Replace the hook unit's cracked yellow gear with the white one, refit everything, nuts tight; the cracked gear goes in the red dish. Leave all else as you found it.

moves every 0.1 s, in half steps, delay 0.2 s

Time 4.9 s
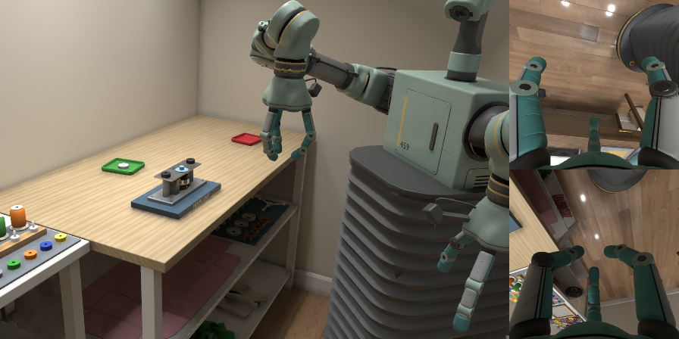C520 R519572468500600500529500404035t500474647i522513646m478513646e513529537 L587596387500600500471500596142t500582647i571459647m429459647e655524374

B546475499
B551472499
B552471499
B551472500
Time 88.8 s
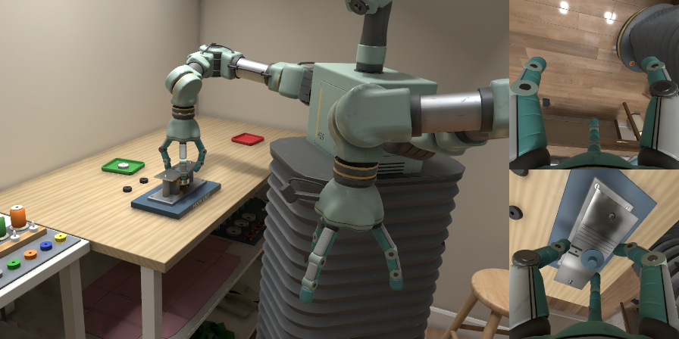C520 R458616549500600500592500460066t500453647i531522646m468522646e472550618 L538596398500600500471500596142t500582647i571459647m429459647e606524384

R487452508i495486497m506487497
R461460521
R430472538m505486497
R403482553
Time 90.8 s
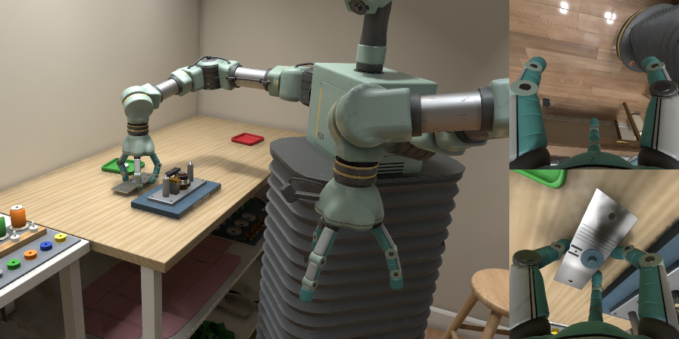C520 R423635567500600500592500461060t500453647i526521645m474521645e471559617 L538596398500600500471500596142t500582647i571459647m429459647e606524384

Rt500499500i501500500m499500500
Rt500498500i502501500m498501500
Rt500497500i503501500m497501500
Rt500496500i504502500m496502500
Rt500489500i517506501m484506501
Rt500493499i517505501m484505501
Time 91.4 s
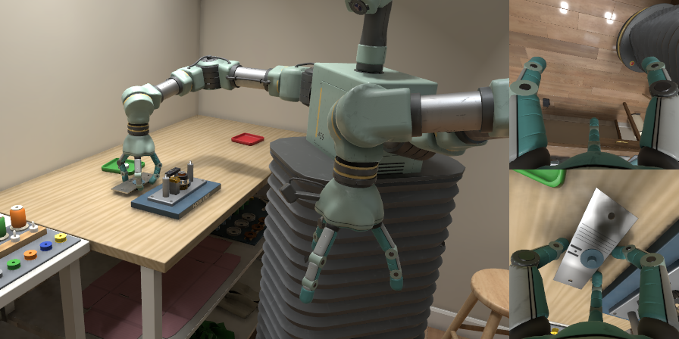C520 R424635567500600500592500461065t500450647i528523645m472523645e471559617 L538596398500600500471500596142t500582647i571459647m429459647e606524384

Rt500498499i514503501m486503501
Rt500504500
R502494500t500504500i503500500
R500476500
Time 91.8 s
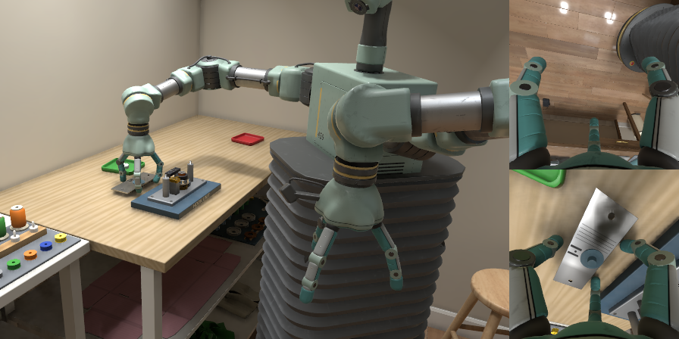C520 R424635567500600500592500461091t500442646i543527646m457527646e471559617 L538596398500600500471500596142t500582647i571459647m429459647e606524384

R502452500500498500500t500505500i496497500m504497500
R504418499500488500500t500512500i490493500m510493500
R513394492500474500500t500512500i489493500m511493500
R532386474500462500500t500512500i490494500m510494500
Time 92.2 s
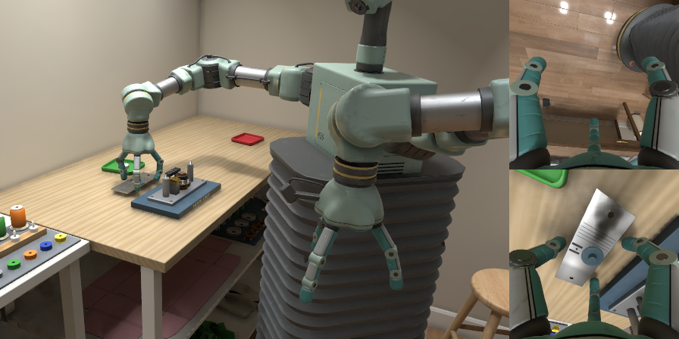C520 R423632567500600500592500461090t500446647i546527646m455527646e471558617 L538596398500600500471500596142t500582647i571459647m429459647e606524384

R553398455500454500500t500512500i490494500m510494500
R576428434500450500500t500512500i490494500m510494500e498452488
R595460419500450500500t500512500i490494500m510494500
R604484410500450498500t500503499i497498499m503498499
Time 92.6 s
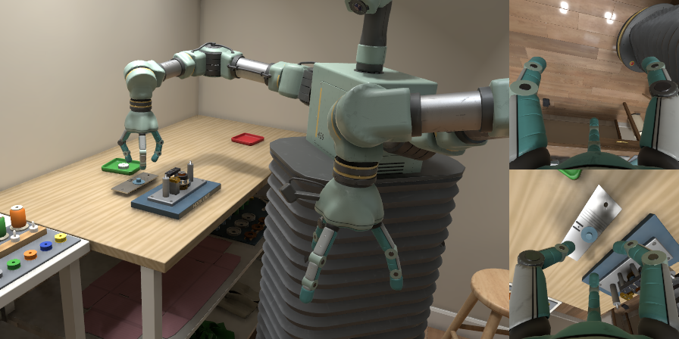C520 R428615563500600500598500478061t500461647i533519646m467519646e472549618 L538596398500600500471500596142t500582647i571459647m429459647e606524384

R606496408500452498500t500507498i492495498m508495498
R592498420500450498500t500501500i499500500m501500500
R576498436498446500500t500506499i494496499m506497499
R548498463498422500500t500500501i500500501m500500501
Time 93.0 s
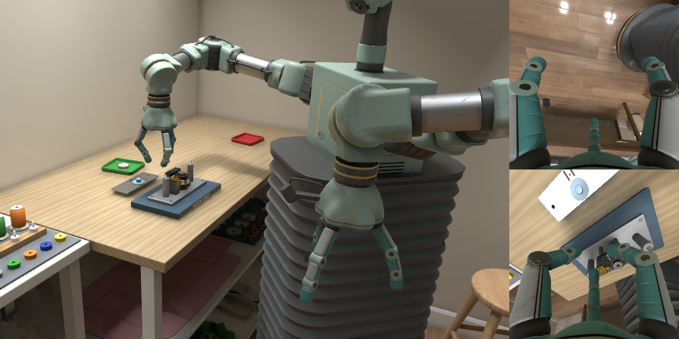C520 R444610549500600500600500508042t500471646i525514646m475514646e470544614 L538596398500600500471500596142t500582647i571459647m429459647e606524384

R525498483498392498500t500503499i496498499m504498499
R508498497500370498500t500498501i502501501m498501501
R502498500500362500500t500499501i501501501m499501501
R502498502500360500500
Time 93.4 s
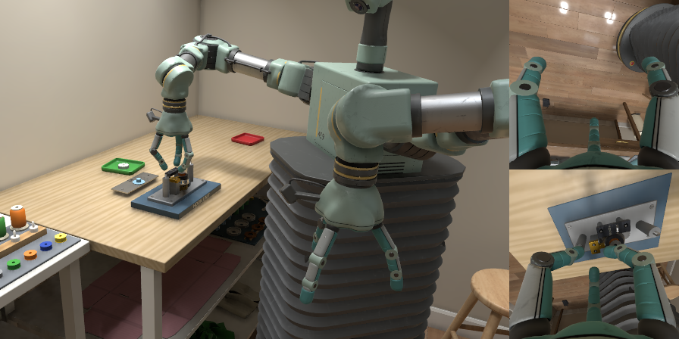C520 R454610540500600500588500548034t500475646i522512646m478513646e468543609 L538596398500600500471500596142t500582647i571459647m429459647e606524384

R500498502500366500500
R502496502500404500500
R500498502500448500500
R502498502
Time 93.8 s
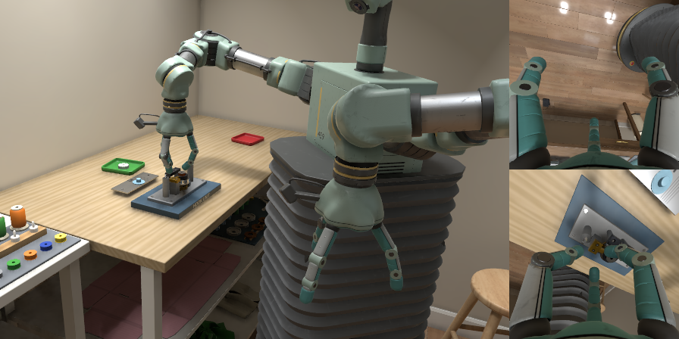C520 R454610540500600501527499596036t500474647i523513647m477513646e468539608 L538596398500600500471500596142t500582647i571459647m429459647e606524384

R502498502
hold
R502496502498500500500
hold
R502498502
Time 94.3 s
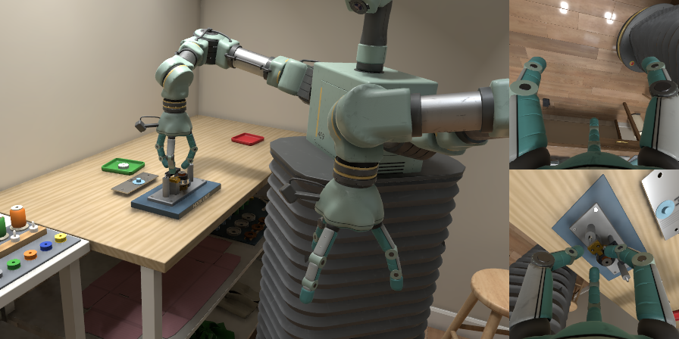C520 R454610540500600501504499600036t500474647i523513647m477514647e468538608 L538596398500600500471500596142t500582647i571459647m429459647e606524384

R502512502
R502532502500502500500
R502548502500506500500
R502550502
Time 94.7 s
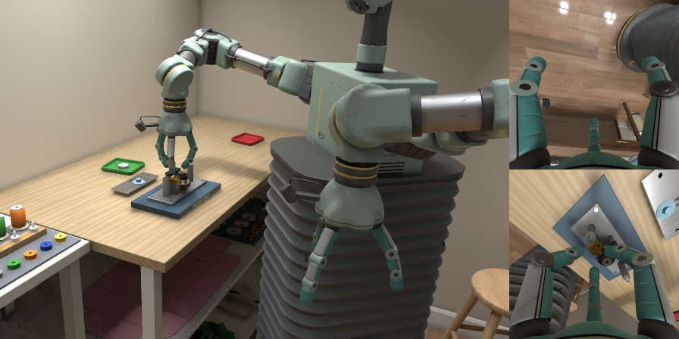C520 R454610540500600500504500600036t500474647i523513647m477514647e468539608 L538596398500600500471500596142t500582647i571459647m429459647e606524384

R502536502t500509500i493496500m507496500
R502520502t500512500i490494500m510494500
R501506504500496500500t500513500i489494500m510494500
R501500504t500506500i495497500m502498500
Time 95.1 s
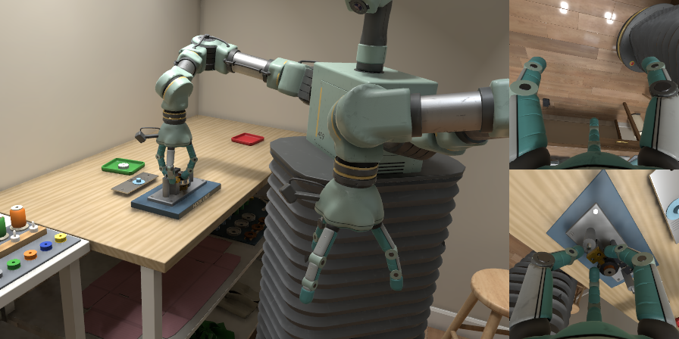C520 R454618540501600500507500600034t500475647i522513647m478513647e467543608 L538596398500600500471500596142t500582647i571459647m429459647e606524384

R501498504500494500500t500501499i496498498m503497498
Rt500505497i493496496m507495496
Rt500507496i491495495m510494495
Rm509495496
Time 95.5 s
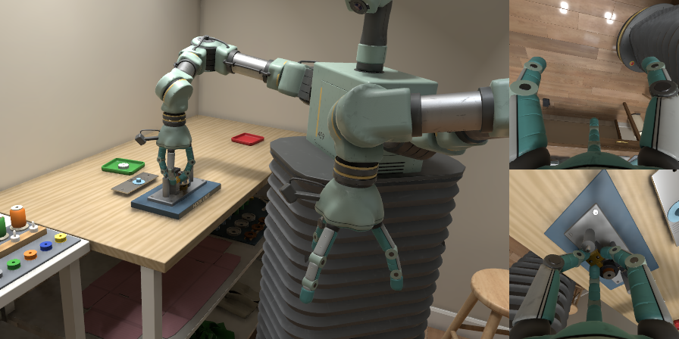C520 R453619541500600500505500600021t500484648i517509648m483511648e467544608 L538596398500600500471500596142t500582647i571459647m429459647e606524384

hold
hold
R502486502t500504498i494497497m506496497
R502472502e503478496
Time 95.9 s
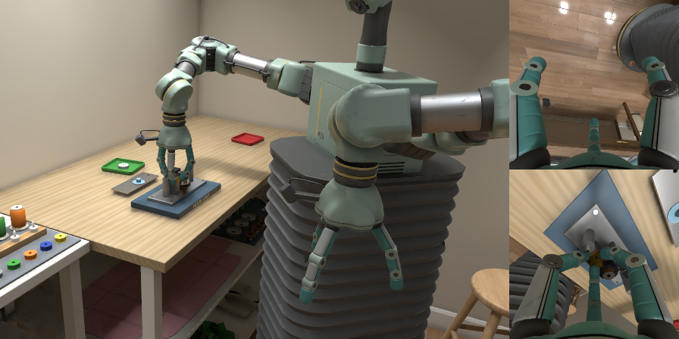C520 R453619541500600500504500600019t500484647i516509647m484510647e467544608 L538596398500600500471500596142t500582647i571459647m429459647e606524384

R502454500
R502446500500502500500t500505498
R499452496500516500500
R491466491500530500500i494497498
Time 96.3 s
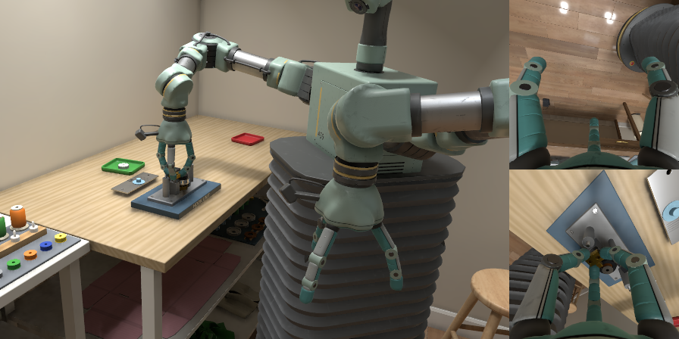C520 R453615541500600500504500600020t500484647i516509647m484510647e468541608 L538596398500600500471500596142t500582647i571459647m429459647e606524384

R482480483500542500500
R475488474500546500500
R467490465500548500500
R462492458500548500500
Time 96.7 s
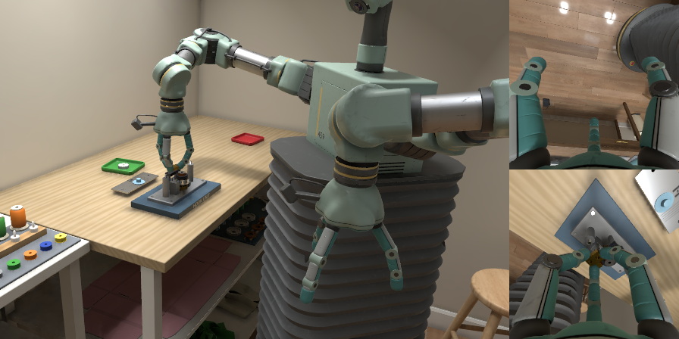C520 R452609539501600500521500598020t500484647i516509647m484510647e468538607 L538596398500600500471500596142t500582647i571459647m429459647e606524384

R457492451500548502500
R455494449500548502500
R455496449500548502500
R455498451500548500500
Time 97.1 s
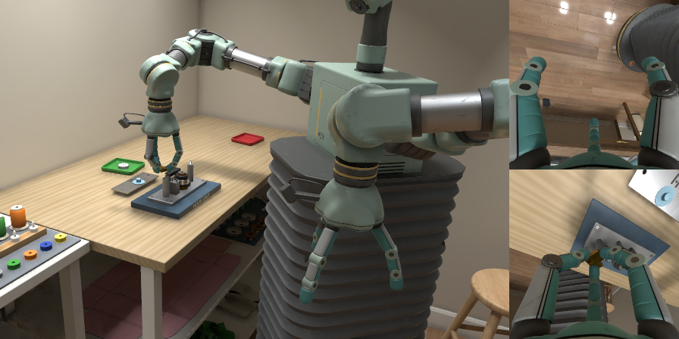C520 R445608531501600500547500588020t500484647i516509647m484510647e465538599 L538596398500600500471500596142t500582647i571459647m429459647e606524384

R456502453500548500500
R460508458500548500500
R465520463500548502500
R468532467500548502500
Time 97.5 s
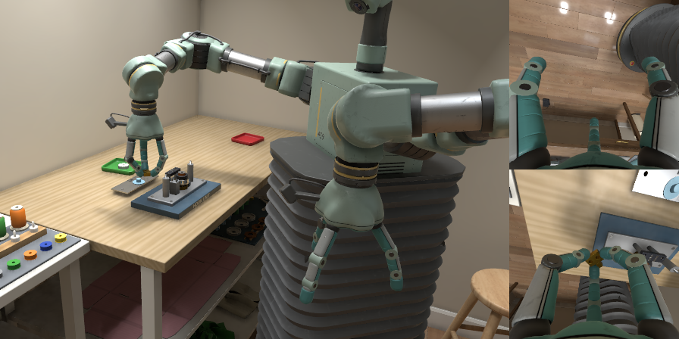C520 R437608523501600500570499572020t500484647i516509647m484510647e462540589 L538596398500600500471500596142t500582647i571459647m429459647e606524384

R476546472500548502500
R479556479498546502500
R486562484498546502500
R489566490500548502500
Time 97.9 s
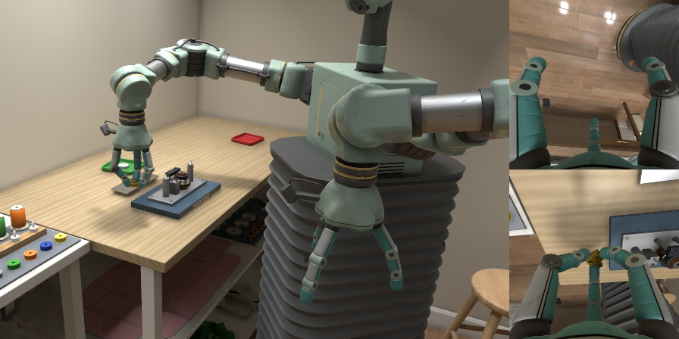C520 R432614517501600500587499549020t500484647i516509647m484510647e459544581 L538596398500600500471500596142t500582647i571459647m429459647e606524384

R495564493500548500500
R496560497500548500500
R500550500500546500500
R500544502500544502500
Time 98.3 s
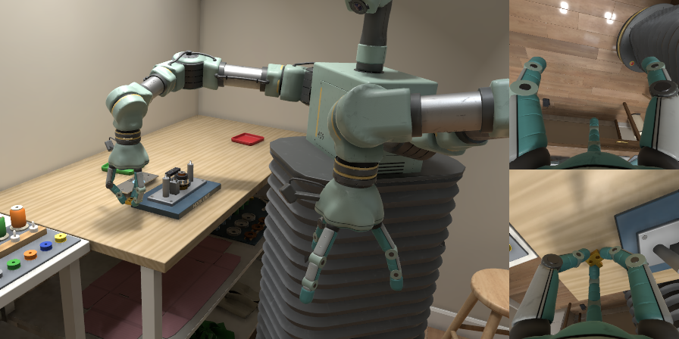C520 R430626515500600500597500524020t500484647i516509647m484510647e458552578 L538596398500600500471500596142t500582647i571459647m429459647e606524384

R502536502500532502500
R502532502
R502520502
hold
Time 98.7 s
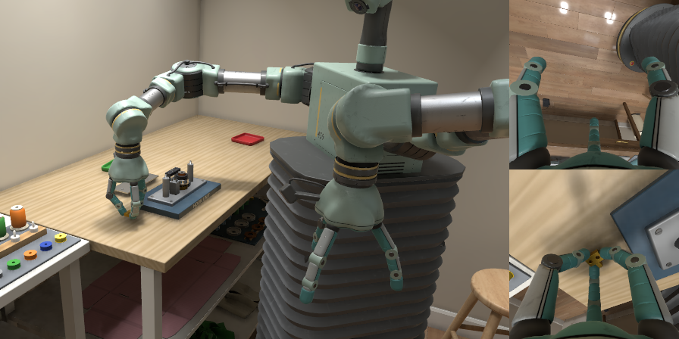C520 R430633514500600500600500501020t500484647i516509647m484510647e458559577 L538596398500600500471500596142t500582647i571459647m429459647e606524384

R502500502
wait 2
Rt500503499i497498499m503498499
Rt500501500i500501500m501500500
Rt500498500i501501500m499501500
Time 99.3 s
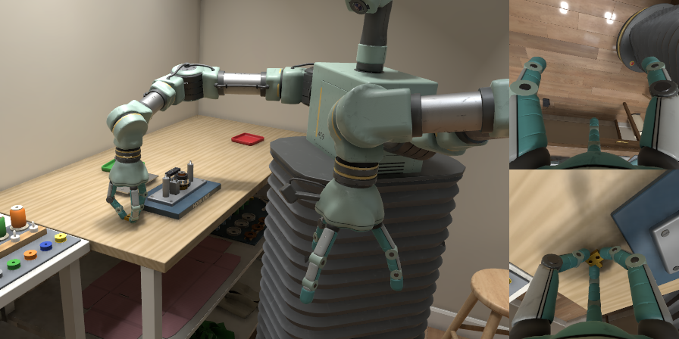C520 R430635514500600500600500500020t500484647i516509647m484510647e458560577 L538596398500600500471500596142t500582647i571459647m429459647e606524384

Rt500497500i503502500m497502500
Rt500496500i504502500m496502500
Rt500494500i505503500m495503500
Rm495503500
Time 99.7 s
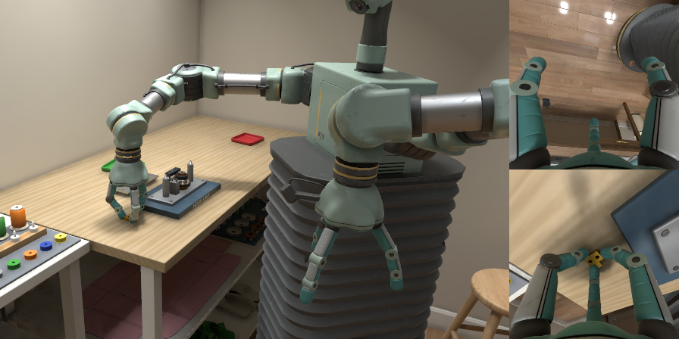C520 R430635514500600500600500500024t500481647i518510647m482511647e458560577 L538596398500600500471500596142t500582647i571459647m429459647e606524384

Ri504503500m495502500
hold
hold
R502488502m499500500
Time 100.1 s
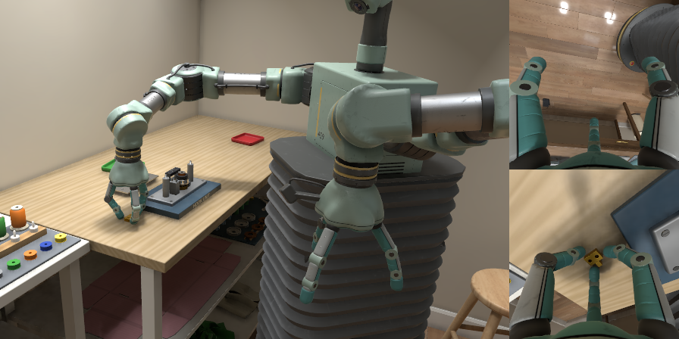C520 R430635514500600500600500500034t500476647i522512647m477513647e458560577 L538596398500600500471500596142t500582647i571459647m429459647e606524384

R502468502i500500499
R501438504500502500500t500491500i507504500m493504500
R505406509498506500500t500490500m494504500
R515390524500512500500
R529388549500516500500i502501500
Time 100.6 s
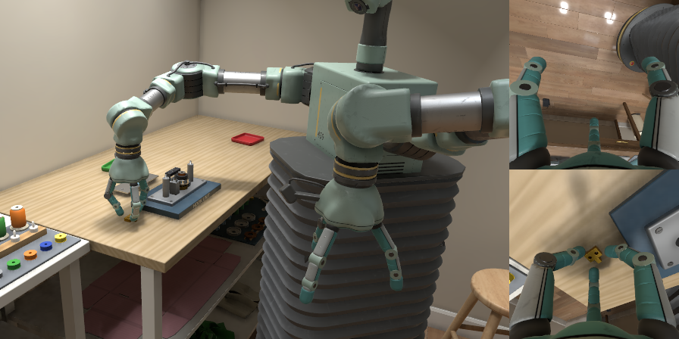C520 R430632514500600500600500499038t500475647i524514646m475514647e458558578 L538596398500600500471500596142t500582647i571459647m429459647e606524384

R544404575500520500500
R555424597500520498500
R563444610500520498500
R568462619500520498500
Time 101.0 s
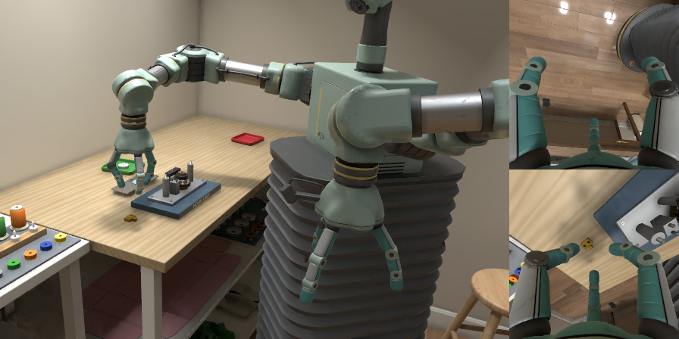C520 R433614521500600500600500491052t500466647i529517647m470517647e460547586 L538596398500600500471500596142t500582647i571459647m429459647e606524384

R568474617500520500500
R565484610500522500500
R552494590500522500500
R537506564500522498500
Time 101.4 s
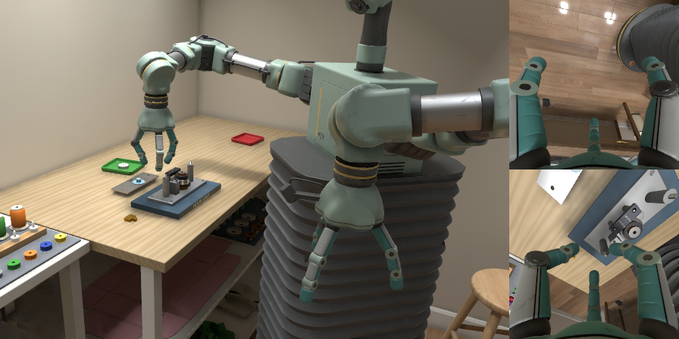C520 R444607540500600500598500480052t500466647i529517647m470517647e467543606 L538596398500600500471500596142t500582647i571459647m429459647e606524384

R521522535500520498500
R510540516500520498500
R503544505500516500500
R502532502
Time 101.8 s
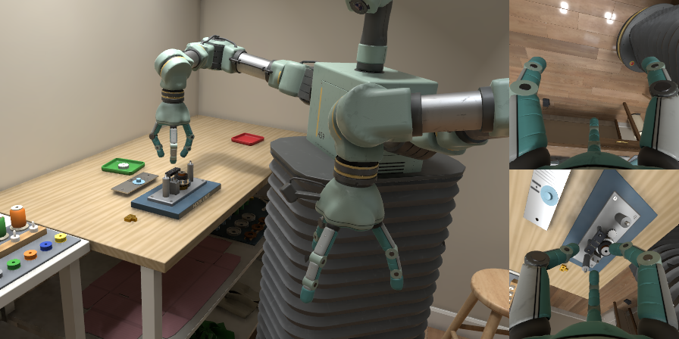C520 R451607552500600500595500467052t500466647i529517647m470517647e473545619 L538595398500600500471500596142t500582647i571459647m429459647e606524384

R502512500500504500500
R502500502500502500500
hold
hold
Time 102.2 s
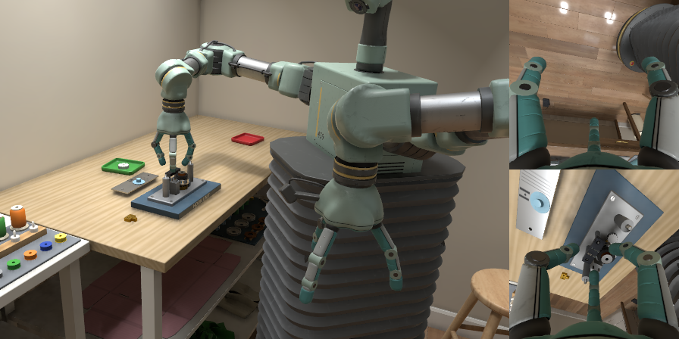C520 R451613552500600500592500461052t500466647i529517647m470517647e473548619 L538596398500600500471500596142t500582647i571459647m429459647e606524384

R502510500
R502520500500498500500
R502528500500496500500
R502526502t500505500i496498500m504498500
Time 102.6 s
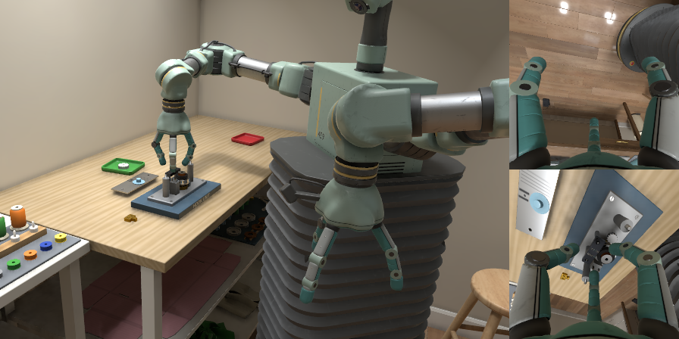C520 R451613552500600500592500460052t500466647i529517647m470517647e473549619 L538596398500600500471500596142t500582647i571459647m429459647e606524384

R502516502500500500500t500513500i489494500m511494500
Rt500513500m511494500
R502500502500504500500t500513500i489494500m511493500
Rt500513500i489493500m508495500
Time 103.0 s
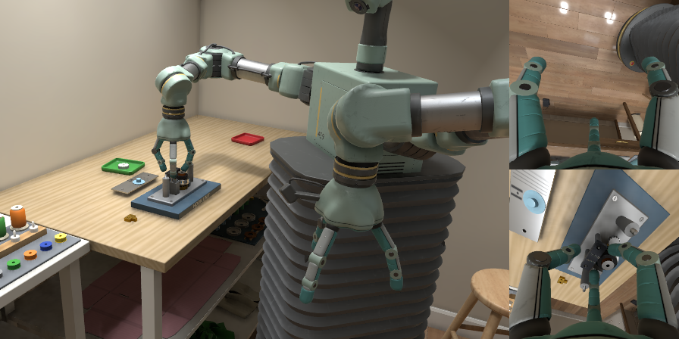C520 R451618552500600500592500462044t500471647i526515647m473516647e473551619 L538596398500600500471500596142t500582647i571459647m429459647e606524384

Rt500506499i489493499m499500499
Rt500503497i496496497m505496497
Rt500504496i495495495m507494496
Ri497495496
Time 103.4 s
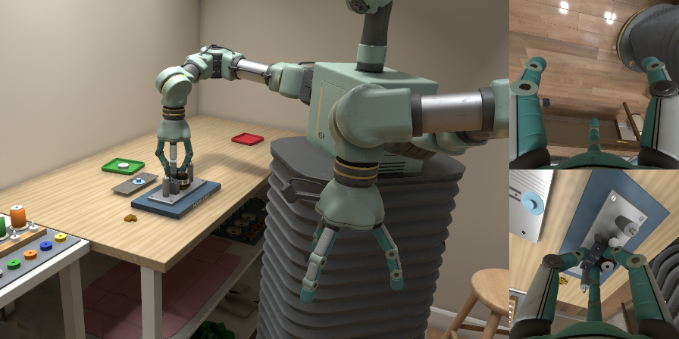C520 R451618552500600500592500460025t500482649i517512649m481512648e473551619 L538596398500600500471500596142t500582647i571459647m429459647e606524384

Rm506495497
hold
R500492502
R502480502
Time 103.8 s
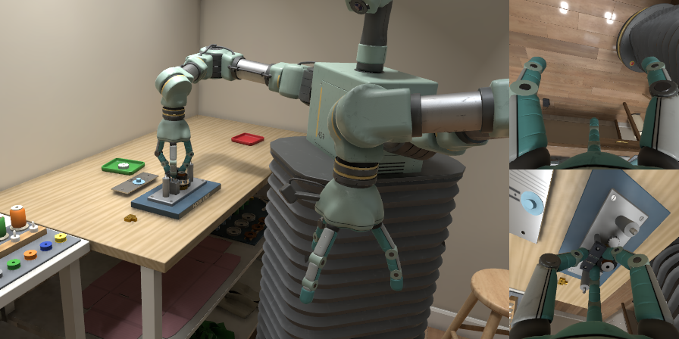C520 R451618552501600500592499460025t500482647i517512647m481512647e473551619 L538596398500600500471500596142t500582647i571459647m429459647e606524384

R500464502
R500448500
R494444487500498500500m502496499
R485446465
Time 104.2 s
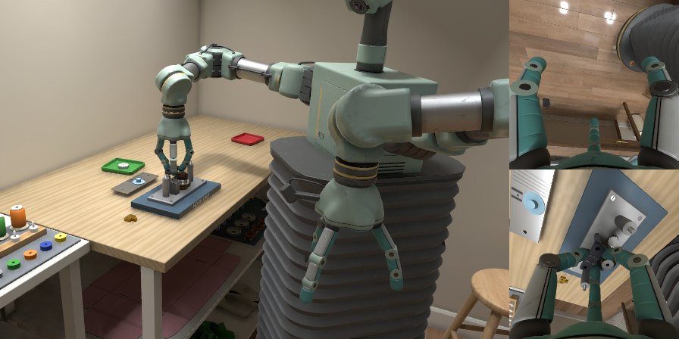C520 R451616552500600500592500460023t500481647i516511647m483512646e473550619 L538596398500600500471500596142t500582647i571459647m429459647e606524384

R468460439500496500500
R454474412i499496498m501495499
R443490393e450486388
R438504384500498502500i497496498m503497498
